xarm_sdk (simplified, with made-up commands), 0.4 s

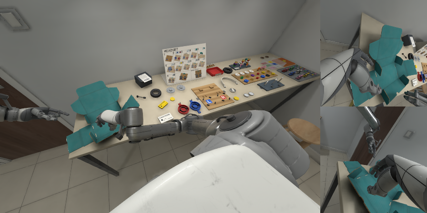R 521 32 115, 27 29 -92, 77 52 39, 36, tips 14 25 134, 25 79 135, 6 76 135, -11 43 71. L 709 219 143, -58 -73 -36, -72 25 64, 50, tips 11 -6 134, 16 -97 136, 7 -47 80, -11 -43 71. Base. Camera 120 -43 626, 53 -37 -76, -56 -83 0
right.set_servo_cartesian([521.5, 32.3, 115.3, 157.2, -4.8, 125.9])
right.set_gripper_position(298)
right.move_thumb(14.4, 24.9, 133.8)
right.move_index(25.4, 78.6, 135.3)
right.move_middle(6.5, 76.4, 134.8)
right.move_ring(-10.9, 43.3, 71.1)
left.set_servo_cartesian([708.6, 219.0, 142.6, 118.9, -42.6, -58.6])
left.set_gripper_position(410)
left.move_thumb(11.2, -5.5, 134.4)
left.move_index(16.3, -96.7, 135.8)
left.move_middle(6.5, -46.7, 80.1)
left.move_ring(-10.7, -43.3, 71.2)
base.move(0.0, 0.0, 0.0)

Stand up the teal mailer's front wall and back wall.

right.set_servo_cartesian([505.9, 38.1, 93.4, 158.2, -9.6, 116.9])
right.set_gripper_position(309)
right.move_thumb(14.0, 23.4, 134.2)
right.move_index(25.6, 77.1, 135.8)
right.move_middle(6.5, 78.1, 134.9)
right.move_ring(-10.9, 43.0, 71.4)
left.set_servo_cartesian([719.0, 225.3, 136.0, 103.6, -33.4, -33.7])
left.move_thumb(11.3, -6.3, 134.4)
left.move_index(16.3, -96.1, 135.8)
left.move_middle(6.5, -46.9, 79.3)
left.move_ring(-10.7, -43.3, 71.3)
